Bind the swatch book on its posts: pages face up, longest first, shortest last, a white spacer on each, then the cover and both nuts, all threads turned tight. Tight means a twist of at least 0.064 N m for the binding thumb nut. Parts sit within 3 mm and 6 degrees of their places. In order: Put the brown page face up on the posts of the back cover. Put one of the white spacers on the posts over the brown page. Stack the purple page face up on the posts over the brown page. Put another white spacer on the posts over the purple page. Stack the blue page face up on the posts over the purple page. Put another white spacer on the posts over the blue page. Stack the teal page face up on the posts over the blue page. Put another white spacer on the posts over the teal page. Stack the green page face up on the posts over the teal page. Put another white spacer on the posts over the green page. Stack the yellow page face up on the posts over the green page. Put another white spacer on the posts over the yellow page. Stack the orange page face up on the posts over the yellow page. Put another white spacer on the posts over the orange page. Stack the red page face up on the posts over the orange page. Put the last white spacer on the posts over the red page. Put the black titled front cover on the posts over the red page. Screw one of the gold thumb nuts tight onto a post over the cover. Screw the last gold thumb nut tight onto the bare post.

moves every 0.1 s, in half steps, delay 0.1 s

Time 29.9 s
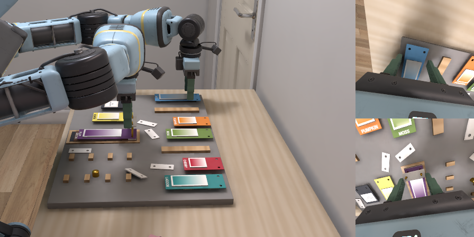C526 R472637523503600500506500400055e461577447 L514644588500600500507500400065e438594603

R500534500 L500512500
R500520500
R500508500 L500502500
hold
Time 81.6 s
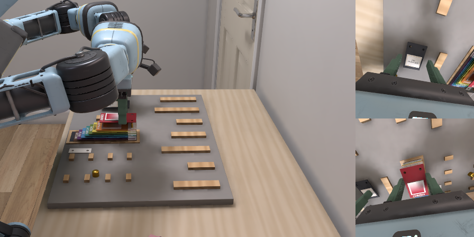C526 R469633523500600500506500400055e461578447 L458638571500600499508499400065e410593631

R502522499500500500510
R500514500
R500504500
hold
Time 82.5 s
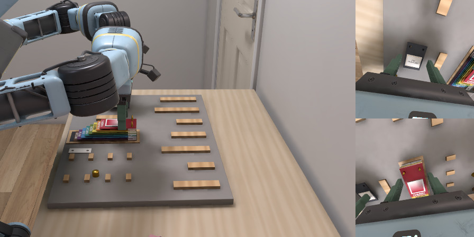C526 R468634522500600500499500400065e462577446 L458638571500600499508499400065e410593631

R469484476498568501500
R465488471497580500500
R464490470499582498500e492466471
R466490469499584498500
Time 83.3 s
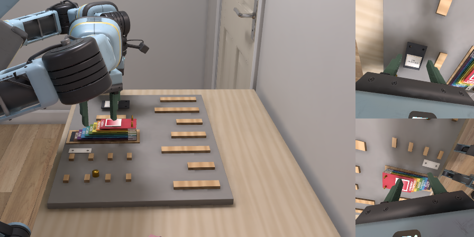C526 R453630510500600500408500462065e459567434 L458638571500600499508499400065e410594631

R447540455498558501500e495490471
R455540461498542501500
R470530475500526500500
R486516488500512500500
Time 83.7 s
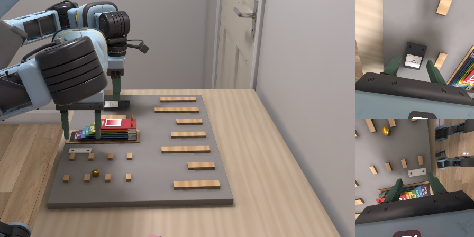C526 R444638502500600500400500494065e459566429 L458638571500600499508499400065e410594631

hold
hold
R501500502
hold
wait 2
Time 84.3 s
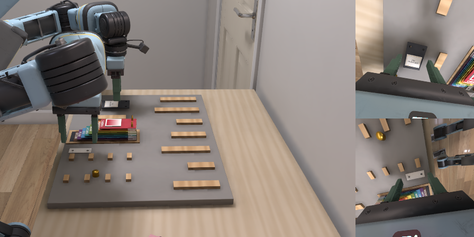C526 R444639502500600500400500495065e459566429 L458638571500600499508499400065e410594631

R500520503
R499538506
R499540506
R500528503
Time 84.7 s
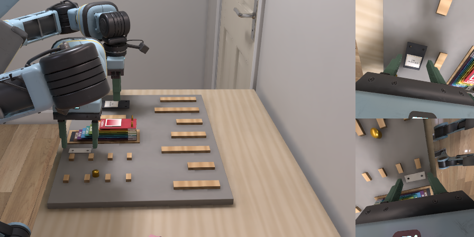C526 R444645503499600500400499495065e460569431 L458638571500600499508499400065e410594631

R500514500
hold
hold
R500502500500502500483
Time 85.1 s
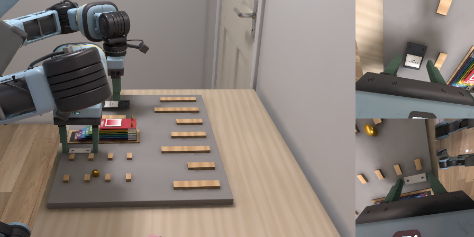C526 R444646503500600500400500495065e460570431 L458638571500600499508499400065e410594631

hold
R499502498498500501500
hold
hold
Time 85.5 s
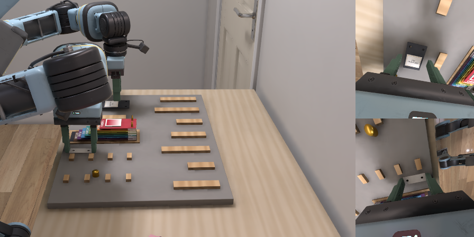C526 R444646503500600500400500496055e460570432 L458638571500600499508499400065e411594631

hold
R500476500498500501490
R502452503498496501500
R517442512500474500500e492476496
R527448519501450502500e495488504
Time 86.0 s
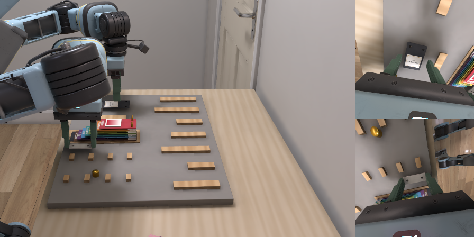C526 R444640503500600499400500492055e459566431 L458638571500600499508499400065e410594631

R538462526501430502500e501504512
R543476530500418500500e506516518
R546482530500414500500e507518522
R547484532500414500500e507518525
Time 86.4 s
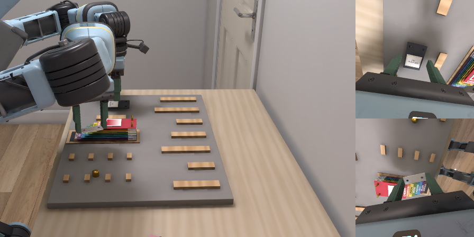C526 R454632510500600499423499436055e460569435 L458638571500600499508499400065e411594631

R547486532501412502500e506520528
R549492533501414502500e505520526
R557496537502418499500
R562500541502426499500
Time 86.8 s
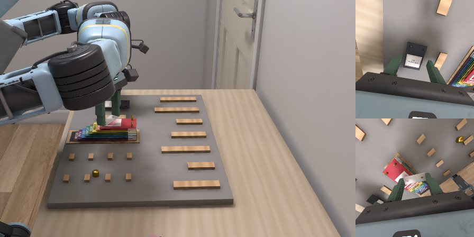C526 R464629516500600499469499405055e461573441 L458638571500600499508499400065e411594631

R554506537500444500500
R542508528502464499500
R524506514502482499500
hold
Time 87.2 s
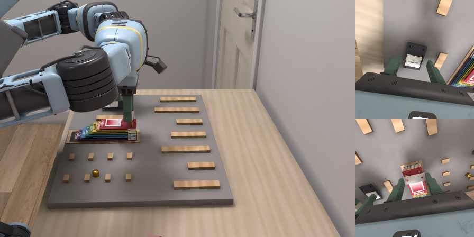C526 R475631523500600500506500400055e461577448 L458638571500600499508499400065e411594631

R500500500
hold
L500502500
R500504500 L500514500
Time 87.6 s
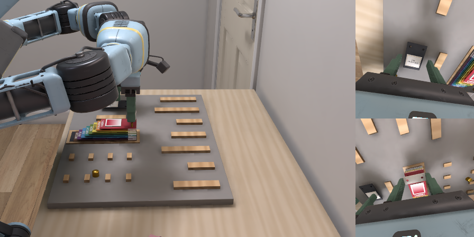C526 R475631523501600500506500400055e461577448 L458638571500600499508499400065e410594631

R500510500499500498500 L502526499
R500514500 L502528499502502499500
R500518500 L500524500
R500520500 L500518500
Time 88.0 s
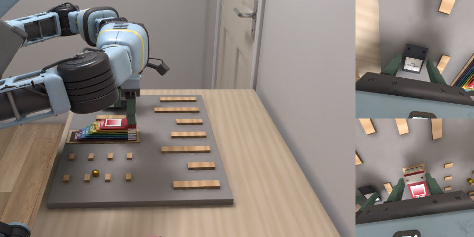C526 R475633523501600499506499400055e461578448 L458644571500600500507500400065e410596631

R500520500 L500516500
R500512500 L500510500
hold
hold
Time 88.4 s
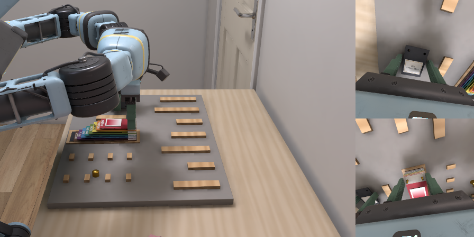C526 R475636523501600499506499400055e462580448 L458646571500600500507500400065e410597631

R500500500500500500510 L500500500500500500483
hold
hold
hold
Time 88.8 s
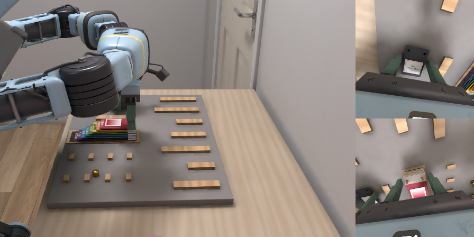C526 R475636523501600499506499400065e462580448 L458646571500600500507500400065e410597631

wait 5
L500500500500500500490
hold
hold
R498474494 L501478494
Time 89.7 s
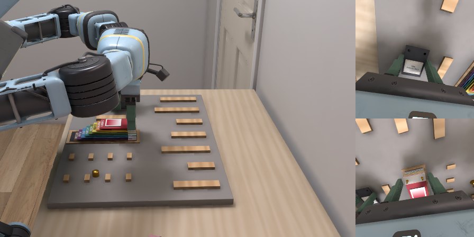C526 R475636523501600499506499400065e462580448 L458646571500600500507500400055e410597631

R494452482500498500463 L504458482
R482458448500490500500 L509456450e540476474
R470478415500484503500e503482412 L516464419e566474451
R466492397500482503500e498488393 L518468403
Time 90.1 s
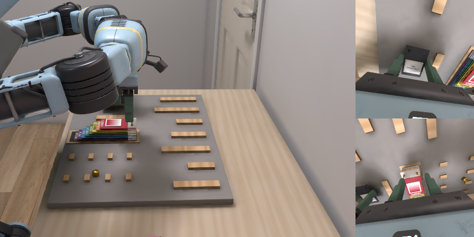C526 R472629516501600499511499401037e462575437 L460638564500600500507500400055e419593625

R465496396501480502500e493496396 L517468401499500498500
R462502395500480503500e486502394 L517472404
R463508397498482501500 L518476405
R467526402498486501500 L519486404
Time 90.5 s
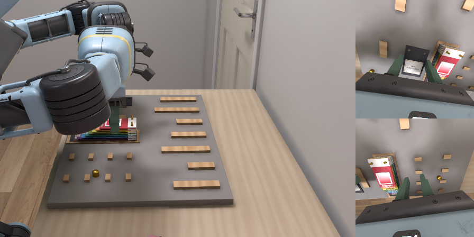C526 R464628493501600500525500403028e459575414 L464632542501600500507500400055e433589610

R470542412500488503500 L517498408
R477544434 L513508429
R485536458498496501500 L509510453499500498500
R493518481 L504506476
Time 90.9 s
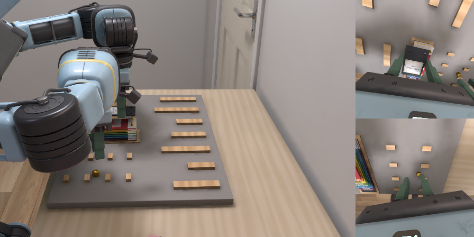C526 R458636476500600500532500405028e455581399 L467632525501600500507500400055e442588596

R498506494
hold
hold
hold
R498514501 L500504500
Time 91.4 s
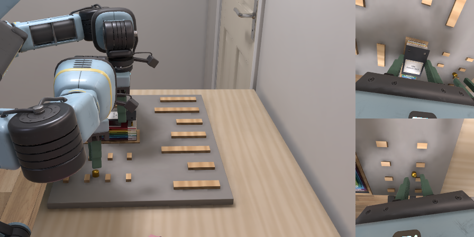C526 R458638475500600499533499406028e455582399 L467632523502600500507500400055e442589596

R498528501 L500510500
R500530500 L501514502
R500524500e501506502 L501514502
R500520500 L500516500
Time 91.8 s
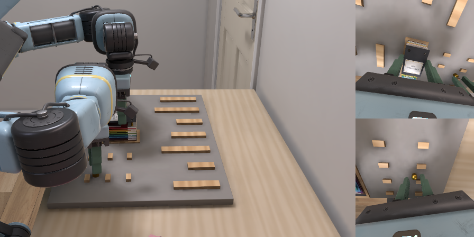C526 R458643475500600499533499406028e455584399 L468634523502600500507500400055e442590596

R500516500502500499500 L500516500
R500510500 L500512500
hold
hold
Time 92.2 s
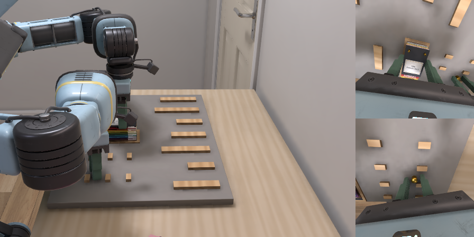C526 R458646475500600500533500406028e455585399 L468637523502600500507500400055e442591596

R500500500500500500481 L500500500500500500510
hold
hold
hold
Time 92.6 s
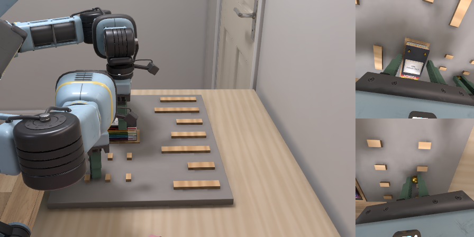C526 R458646475500600500533500406015e455585399 L468637523501600500507500400065e442591596

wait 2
R502474509500502500500 L496476508500500500463
R507450522500504500500 L486454521
R518450557500508500500 L469468552e472482549
R529464589500512500500e529474589 L452496582e453498580
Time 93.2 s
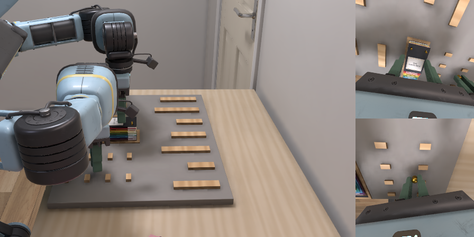C526 R459639478501600500531500405015e457582404 L465631526502600500507500400037e439588601

R534472606500514500500e528476605 L445512598e438510593
R533470608500514500500e519478607 L442516598501500502500e430514589
R532472607500514500500 L442516595e422512586
R534472606500514497500 L444516594
